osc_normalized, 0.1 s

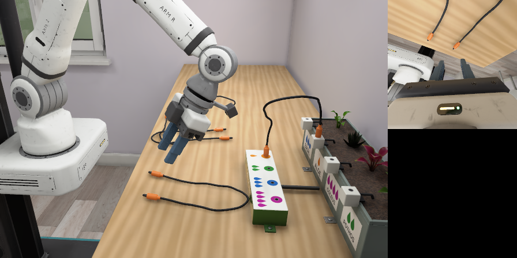R 434 -181 121, -49 -6 -87, 43 -89 -18, 40. Base. Camera 544 -823 464, -7 91 -41, 100 8 0

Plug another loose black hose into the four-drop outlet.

[-0.034, -0.015, -0.070, -0.033, -0.056, -0.160, 0.27, 0.000, 0.000, 0.000]
